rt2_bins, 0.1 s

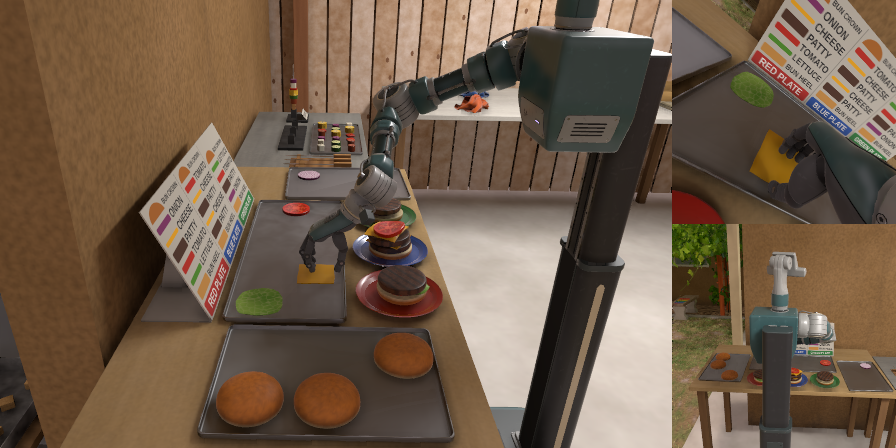R 528 35 28, 1 -1 -100, 100 -4 1, 42, tips 15 19 125, 21 75 126, 4 76 125, -12 76 121, -28 78 109. Base. Camera 517 1080 639, -1 -90 -43, -100 0 2

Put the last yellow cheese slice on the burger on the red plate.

0 128 128 125 128 128 128 144 128 128 128 128 128 128 128 128 128 128 128 128 128 128 128 128 128 128
